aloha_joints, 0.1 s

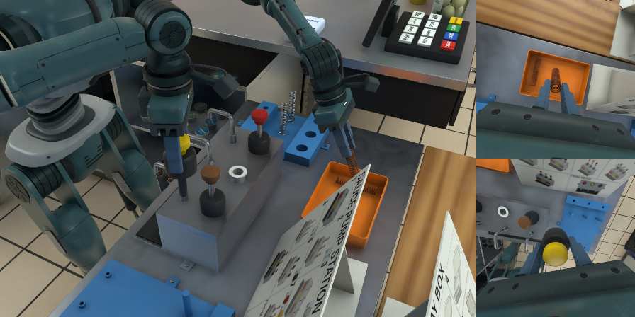R joints 111 43 -95 100 -74 97 -148, 455 -190 1132, 1 -1 -100, 41 -91 1, 51. L joints 94 25 -108 69 81 -59 -129, 652 155 968, 41 -1 -91, 0 -100 1, 20. Torso joints 440. Base. Camera 790 -630 1567, -36 69 -63, 89 45 -1
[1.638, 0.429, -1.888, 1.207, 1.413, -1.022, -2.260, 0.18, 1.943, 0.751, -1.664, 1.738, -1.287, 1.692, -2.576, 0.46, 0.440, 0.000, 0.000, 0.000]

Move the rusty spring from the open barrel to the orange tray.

[1.608, 0.423, -1.896, 1.132, 1.386, -0.953, -2.300, 0.16, 1.943, 0.752, -1.664, 1.739, -1.287, 1.692, -2.576, 0.39, 0.440, 0.000, 0.000, 0.000]
